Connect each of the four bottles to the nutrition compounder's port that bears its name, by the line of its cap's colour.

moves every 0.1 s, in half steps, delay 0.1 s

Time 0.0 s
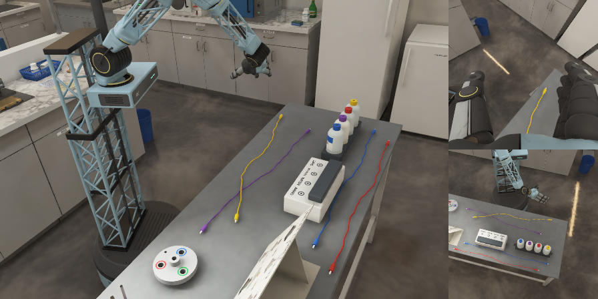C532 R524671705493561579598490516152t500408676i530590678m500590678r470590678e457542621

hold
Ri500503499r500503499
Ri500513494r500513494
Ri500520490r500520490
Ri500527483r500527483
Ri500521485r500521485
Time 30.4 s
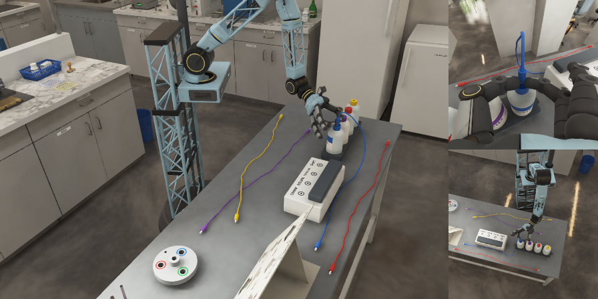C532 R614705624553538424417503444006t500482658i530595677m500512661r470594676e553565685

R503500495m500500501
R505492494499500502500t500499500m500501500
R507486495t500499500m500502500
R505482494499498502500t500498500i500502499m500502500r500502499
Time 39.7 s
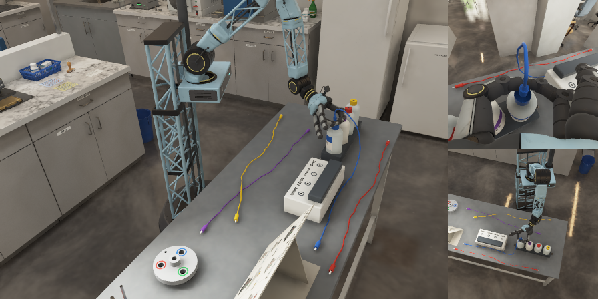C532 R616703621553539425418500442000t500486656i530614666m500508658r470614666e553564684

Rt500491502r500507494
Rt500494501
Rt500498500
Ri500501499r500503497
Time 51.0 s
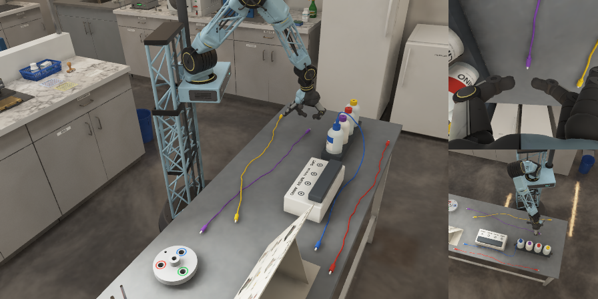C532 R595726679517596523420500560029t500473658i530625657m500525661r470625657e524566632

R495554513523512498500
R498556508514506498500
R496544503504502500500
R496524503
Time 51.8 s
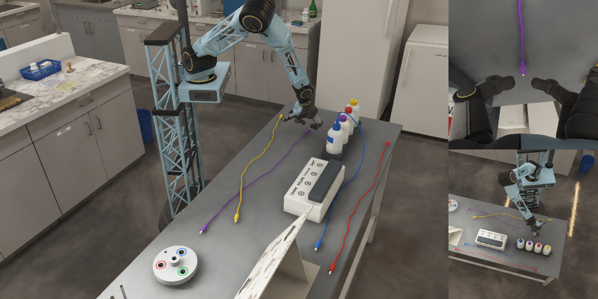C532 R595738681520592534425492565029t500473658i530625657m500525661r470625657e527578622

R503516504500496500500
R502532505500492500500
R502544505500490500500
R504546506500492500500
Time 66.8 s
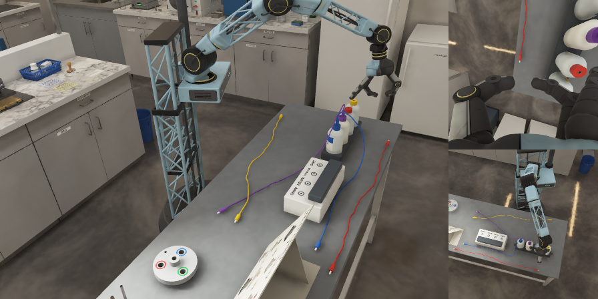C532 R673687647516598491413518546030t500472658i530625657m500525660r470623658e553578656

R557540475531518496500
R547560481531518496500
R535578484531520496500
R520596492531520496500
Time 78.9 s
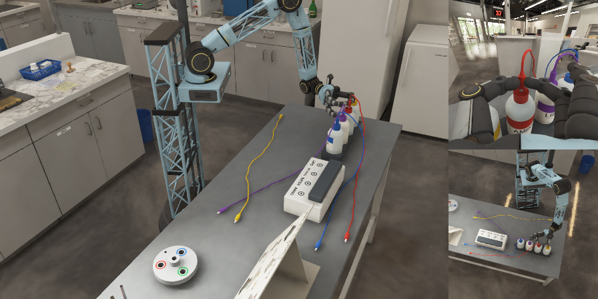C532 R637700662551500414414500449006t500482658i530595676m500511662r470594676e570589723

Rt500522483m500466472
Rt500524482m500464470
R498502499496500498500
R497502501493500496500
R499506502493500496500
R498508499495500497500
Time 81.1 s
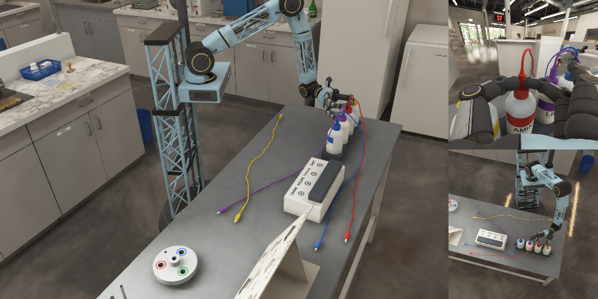C532 R637703663551495414414500449006t500482658i530594676m500511662r470594676e572594724

R500496500
hold
hold
R500498500t500517489m500472480
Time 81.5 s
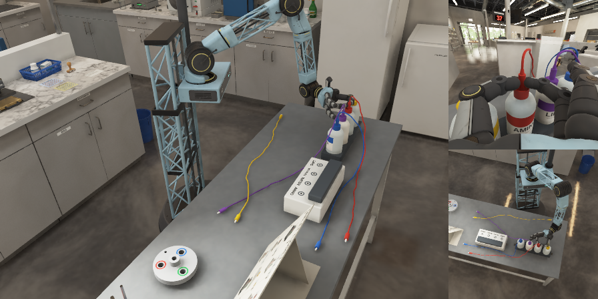C532 R637703663551495414414500449006t500482658i530594676m500511662r470594676e572594724

R500500500t500505497m500491495
Rt500499500m500500501
Rm500501500
Rt500499500
Rt500498500m500502500
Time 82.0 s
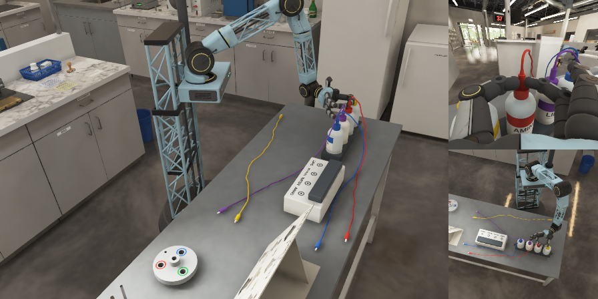C532 R637703663551495414414500449007t500481658i530594676m500512662r470594676e572594725

Rt500496500m500504500
Rt500494500i500511494m500510499r500511494
Rt500493500i500517491m500510498r500517491
Rt500494501i500517490m500507499r500517490
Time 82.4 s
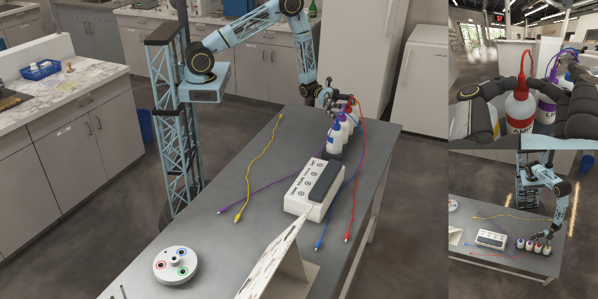C532 R637703663551495414414500449018t500477658i530600674m500518661r470600674e572594725

Rt500495500i500516489m500502499r500516489
R496500503i500514490r500514490
R488496519t500494500i500510492m500503500r500510492
R478492538i500506495r500506495
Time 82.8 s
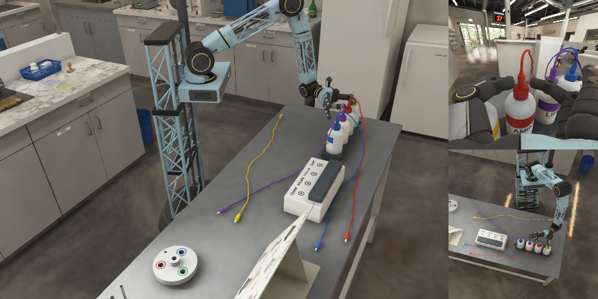C532 R637703663551495414414500449027t500471658i530621660m500522660r470621661e572593726

R465490561t500498500m500503500e488488528
R453486575501502498500t500502500e483482534
R441476582503506495500t500504500e477476542
R433462567505510489500e470464532
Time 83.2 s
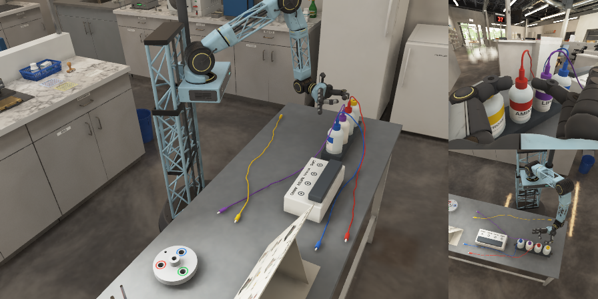C532 R628700677550495414414501450033t500469658i530624657m500526660r470624657e567589733

R436438512512520477500e467444499
R445420459516528468500e464430469
R453414429518532464500e462422447
R457416420519534463500
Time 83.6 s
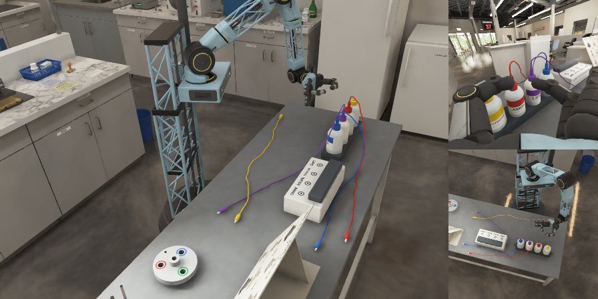C532 R615686677536496407409521464030t500472658i530624657m500526660r470624657e560574728

R461420413518534460500
R462428407519536458500
R466436404518538455500
R470444404519540454500
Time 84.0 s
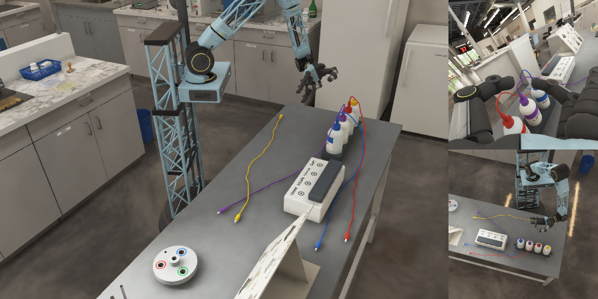C532 R606669658511503401415552493030t500472658i530624657m500526660r470624657e550560715

R474452404516540454500e465460435
R475460402515540454500
R477466399513538453500
R480472402512538454500
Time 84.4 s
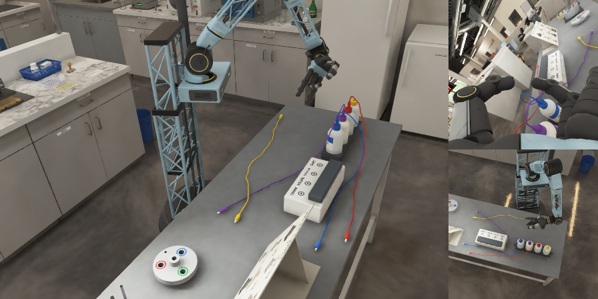C532 R599660637484517403441578523030t500472658i530624657m500526660r470624657e543553702

R480478402512540454500
R483484400510540454500
R484488398507538454500
R484494398506538454500
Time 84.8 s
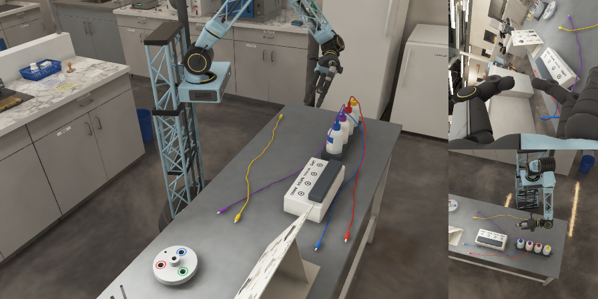C532 R595656615465533413481589541030t500472658i530624657m500526660r470624657e539550691

R486500394506540454500e491504437
R490506392505540455500e496510433
R491516390503540454500
R491522390501540453500
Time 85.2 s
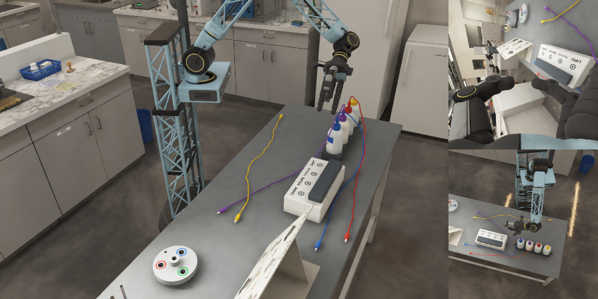C532 R592657592454550427526586543030t500472658i530624657m500526660r470624657e539553677

R494528387500540455500
R493538385500540455500
R496546384499540457500
R495552385498538459500
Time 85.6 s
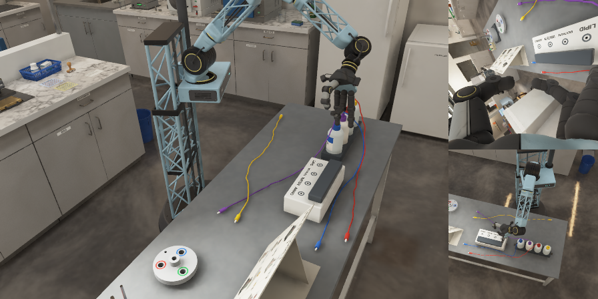C532 R590665568453566442565571528030t500472658i530624657m500526660r470624657e541561661

R498558389497536461500
R500562394497534462500e501552418
R502568398496532464500e500558420
R505576402495530466500e500564424
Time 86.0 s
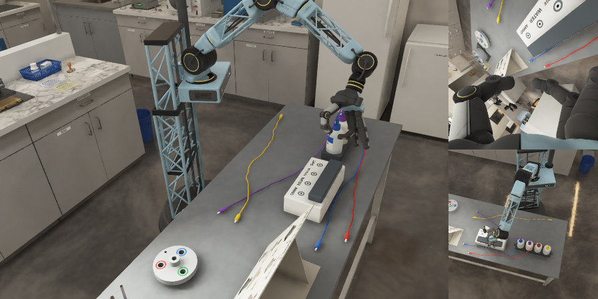C532 R590678544458578453587549504030t500472658i530624657m500526660r470624657e542573643

R507582407496528469500
R508584412496524469500
R508588417495522470500
R509592420494522472500
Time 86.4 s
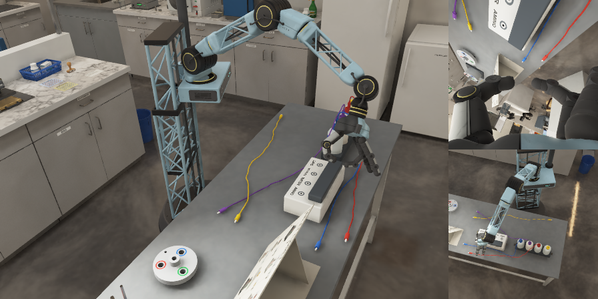C532 R592696523468585459595527482030t500472658i530624657m500526660r470624657e543590628

R513596421496522473500
R515596422495520475500
R511594425495520475500
R512592432494518477500
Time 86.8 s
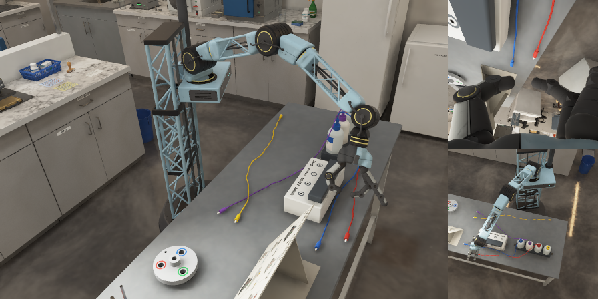C532 R594716506477589461593508464030t500472658i530624657m500526660r470624657e542613614

R509588451496514482500
R505580471496508489500
R505562489
R503544499499498497500
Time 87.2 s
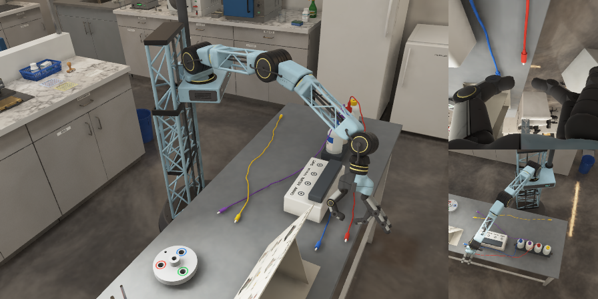C532 R596734496483591461589497455030t500472658i530624657m500526660r470624657e541631608

R502522501
R497506501
R499500502
R503500504
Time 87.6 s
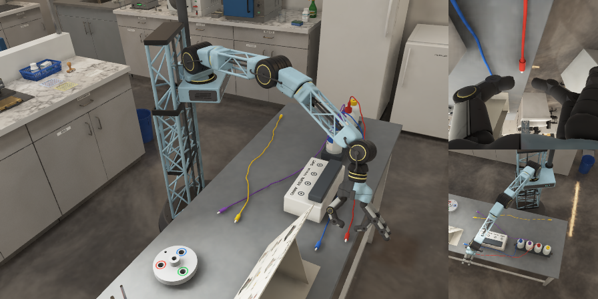C532 R596738496484591461590497456030t500472658i530624657m500526660r470624657e541632608

R504504502t500501500m500498500
R500520500t500501499i500499500m500496498r500499500
R498538499t500499500i500500499m500499500r500500499
R498550499t500499500i500501499m500499500r500501499
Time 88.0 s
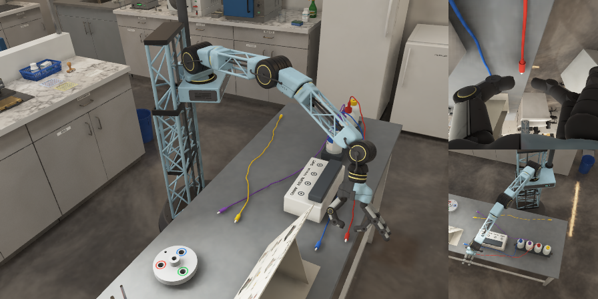C532 R596741496484591461590497456027t500473657i530623658m500523659r470623658e541635608

R499548502498498499500t500504498i500499502m500493497r500499502
R499538502t500502500i500501500m500500501r500501500
R499524502m500502501
R500516500500500500500t500500502
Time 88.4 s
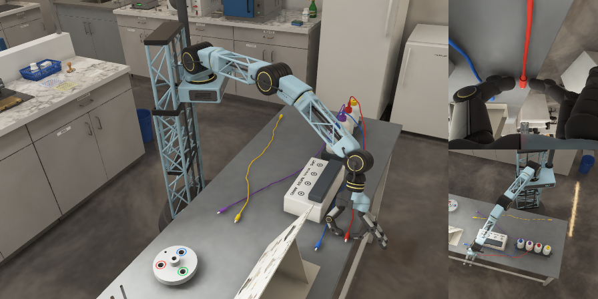C532 R596749496485590460590496456023t500474656i530625657m500521659r470625657e542640608

hold
Rt500499503
Rt500499504m500502501
Rt500501503m500499501
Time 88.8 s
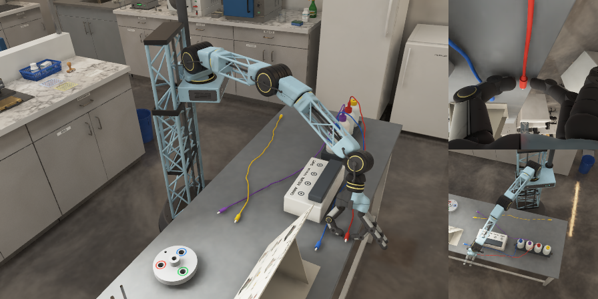C532 R596749496484590460590497456024t500475656i530625657m500523660r470625657e542641608

Rt500504502m500496501
Rm500495500
Rm500495500
Rm500495500
Rt500502502m500496501
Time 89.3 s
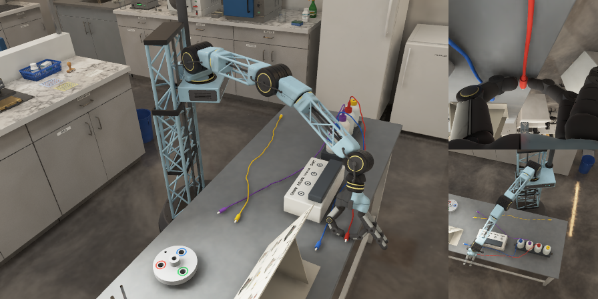C532 R596749496484590460590497456015t500478656i530625657m500517660r470625657e542641608

Rm500496501
Rt500503502m500495501
Rm500495500
Rt500499501i500499501m500498499
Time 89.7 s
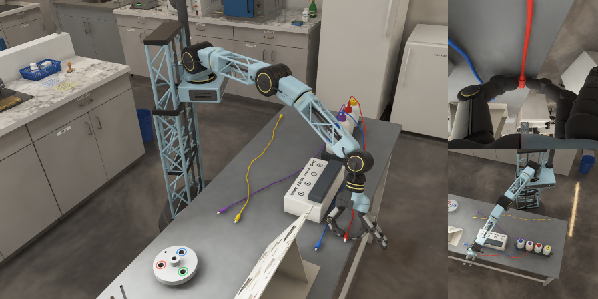C532 R596749496484590460590496456010t500480657i530625657m500513660r470625657e542641608

Rt500501499i500497503m500496497r500497503
R498516499t500503498i500493506m500492495r500492506
Rt500504499i500491508r500491508
R501514503t500504500i500492506m500492497r500492506
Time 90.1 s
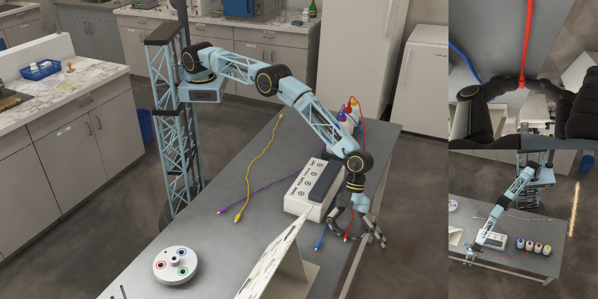C532 R596749496484591460590496456009t500480655i530619662m500512659r470618662e542641607

Ri500492506r500492506
R500514500i500493505r500492506
R501514503t500505500r500492505
R501510503t500508498i500502499m500486493
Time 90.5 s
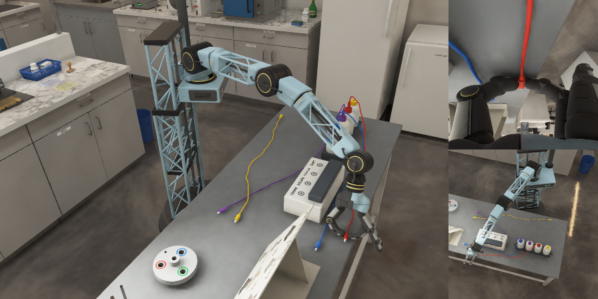C532 R596749496484590460590496456008t500480655i530607671m500512659r470609669e542641608

R501500503t500515493i500505497m500475484r500498501
R502482501t500522488i500504497m500467474r500496502
R500450500499502497500i500500499r500494503
R500426500499506493500t500520489i500498501m500469477r500492504
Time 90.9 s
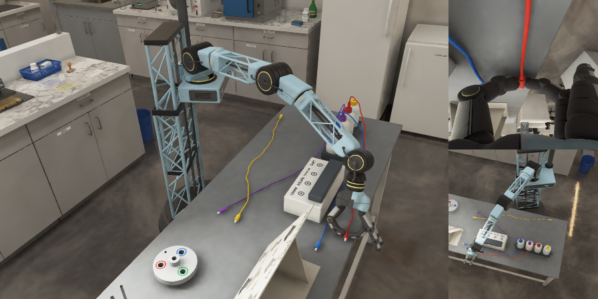C532 R596745496485591460590496456007t500482657i530607671m500512660r470603672e542636608

R496428500499514484500t500517491i500498501m500473481r500491504
R494444499501522476500t500513493i500499500m500477485r500491504
R496456498500526473500t500510494i500502498m500481488r500493503
R500462500500526473500i500506497r500497501
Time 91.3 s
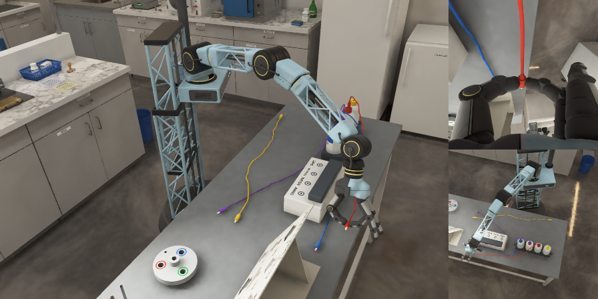C532 R595732496494592461580482443007t500482657i530599676m500512661r470593677e538620608

R501466503501524471500t500512493i500508495m500478486r500501500
R497466501501524471500t500511494m500480488r500501500
R496466500501524471500t500512493i500502499m500478486r500501499
R499466502501524471500i500498501m500479487
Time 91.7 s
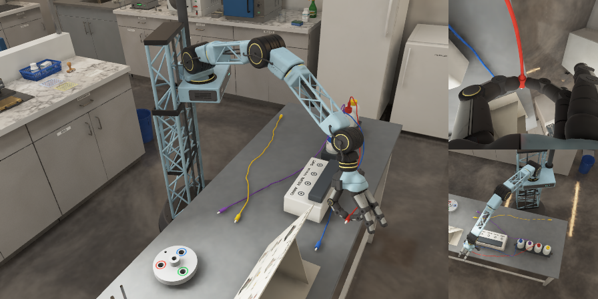C532 R596724496506592461563466430007t500482657i530607671m500512661r470593677e533608608

R497466501500524473500t500511494i500498501m500481488
R497466501500524473500i500500499r500501500e470454501
R499468502501524471500t500512493i500499500m500478486r500501500e469456500
R496468503499524470500t500511494i500496502m500480488e473456504
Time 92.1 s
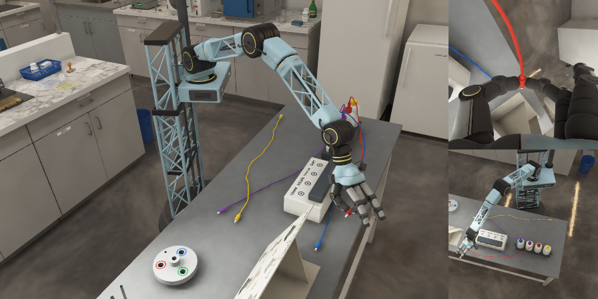C532 R596717496518589459540455420007t500482657i530604672m500512661r470594676e527598609

R495470506499524470500i500494503m500481488e476456508
R493472510500524473500m500480487e476458508
R488478514500524473500i500496502m500481488
R484482519501524471500t500513493i500496501m500478486
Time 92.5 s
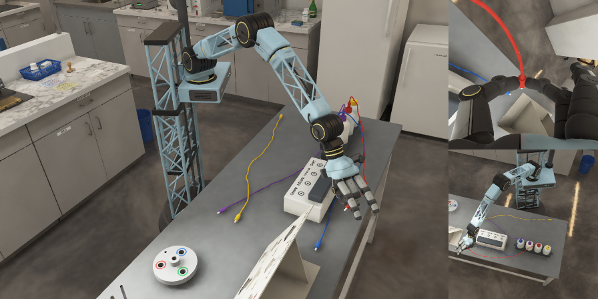C532 R594711498528584454514449415007t500482657i530599675m500512661r470594676e522589611

R478484522501524471500t500511494i500496501m500480488
R473488527500524473500i500497501m500481488
R472496533500524473500
R469498538500524473500t500513493m500479486
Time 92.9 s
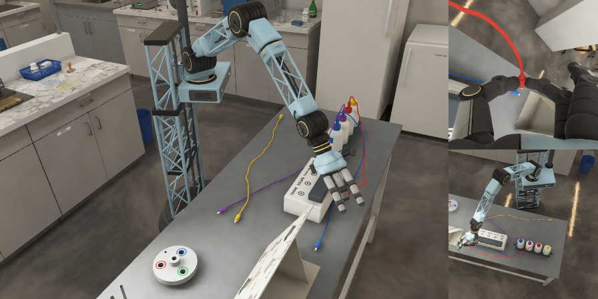C532 R589709504536577448487449415007t500482657i530594676m500512661r470594676e515579613

R464500540500524473500t500511494m500480488
R463500542501524471500t500512493m500480487
R464502540499524470500
R464502540498526472500t500511494
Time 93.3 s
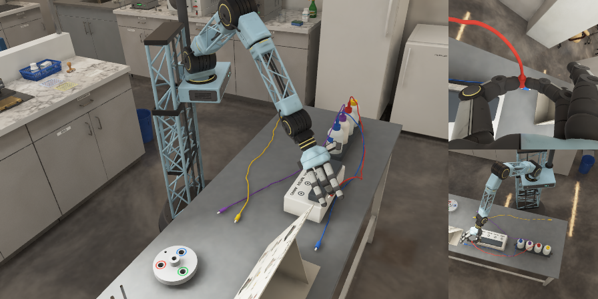C532 R581708512541569440461454420007t500482657i530594676m500512661r470594676e505573613

R465502543500524473500t500514492m500477485
R465502543501524471500t500516490m500473481
R464504540501524471500t500518488i500501500m500470478r500501500
R466504541500524473500t500521486m500467474e472496493
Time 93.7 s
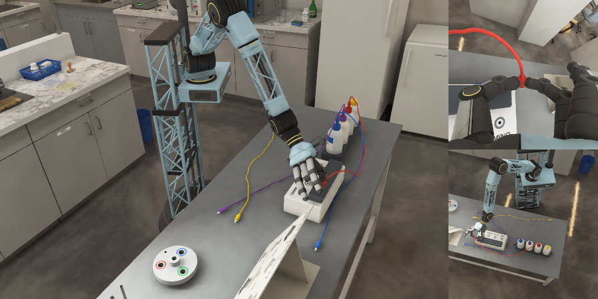C532 R573709521542560432438465430007t500482657i530594676m500512661r470594676e496570611

R466502541500524473500t500523485m500464471
R466502541498524472500t500523484m500464470
R463502537498524472500i500499500r500499500
R468504537499524470500
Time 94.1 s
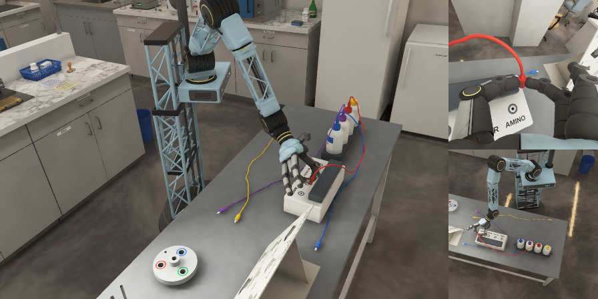C532 R565709530540551424420479444007t500482658i530595676m500512661r470595676e491570609

R473504536499524470500
R478510529499524475500
R489524517499520479500
R499538506499514484500
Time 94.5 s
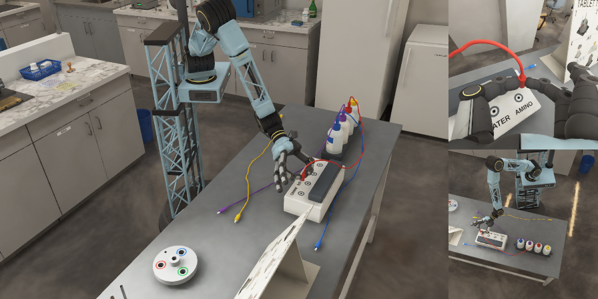C532 R561711536536543417409496459007t500482658i530594676m500512661r470594676e489575605

R498542499500508491500t500521486i500499500m500466473r500499500
R498536499t500518488i500495502m500470477r500495502
R499518502t500515490i500492503m500474482r500492503
Rt500512493i500494503m500479487r500494503
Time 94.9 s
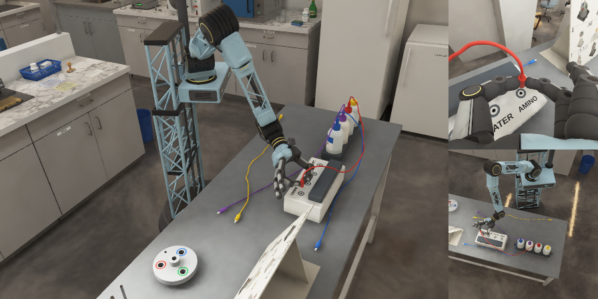C532 R561718536534542416407500462007t500482658i530590678m500512661r470590678e491582600

Rt500511494i500500501m500481488r500500501
Ri500504499r500504499
Ri500505498r500505498
hold
hold
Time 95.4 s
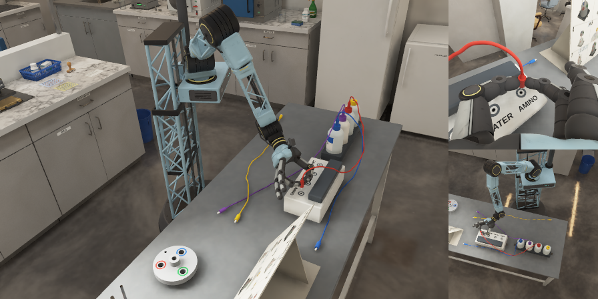C532 R561718536534542416407499462007t500482658i530592678m500512661r470592678e491582600

R502510501498500499500t500511493i500502499r500502499
R501520503497500496500
R501524503497500496500
R499520502497500496500
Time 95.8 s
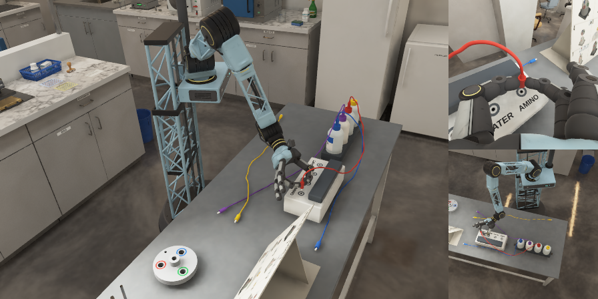C532 R561721536535540415407500462007t500482658i530594677m500512661r470594677e492586598

R499516502
R499514502
R500512500
R500510500
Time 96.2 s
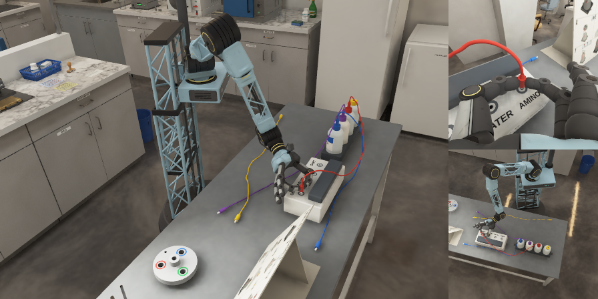C532 R561724537535539415407501462007t500482658i530594677m500512661r470594677e492590596

Rt500512493m500479487
Rt500514491m500476483
hold
hold
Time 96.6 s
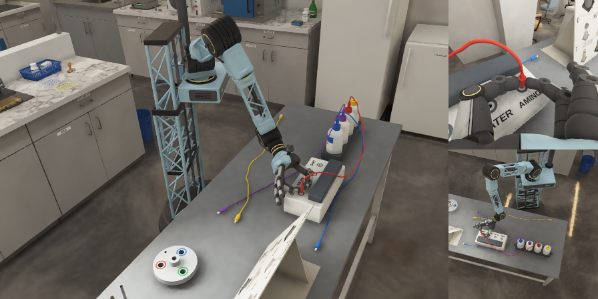C532 R561725537535539415408501462007t500482658i530594677m500512661r470594677e492590596

Rt500511494i500499500m500481488r500499500
Rt500513493m500479486
R500504500t500516490i500501500m500474482r500501500
R500508500498500499500t500518488m500471478
R499512502t500520487m500468475
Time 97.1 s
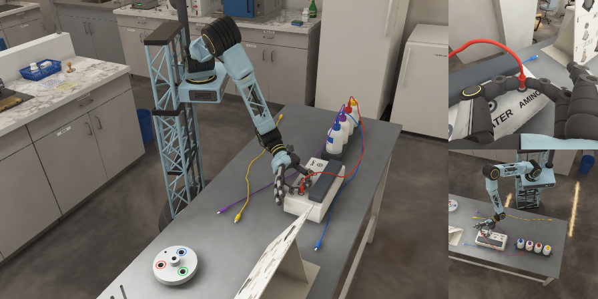C532 R561725537536539415408501462007t500482658i530595677m500512661r470595677e492591596

R499514502497500496500t500522485m500465472
R500516500t500523484m500464470
R500518500498500499500
R499514502498500499500
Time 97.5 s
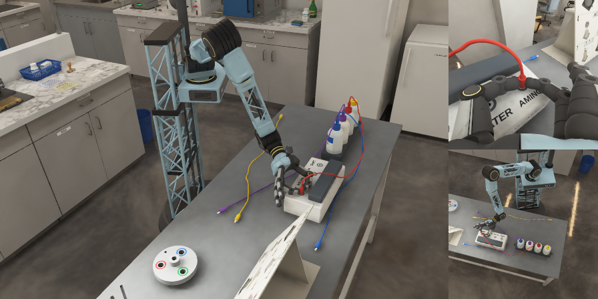C532 R561727537536536414408502462007t500482657i530595677m500512661r470595677e493594594

hold
hold
R500510500
R500506500
R500500500
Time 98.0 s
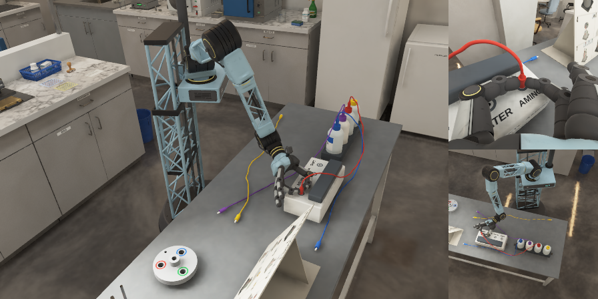C532 R561727537536536414408502462007t500482657i530595677m500512661r470595677e493594594

R500498500
R500496500
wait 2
R500498500t500512493m500479487
R500500500t500499500m500499500
Rm500500501
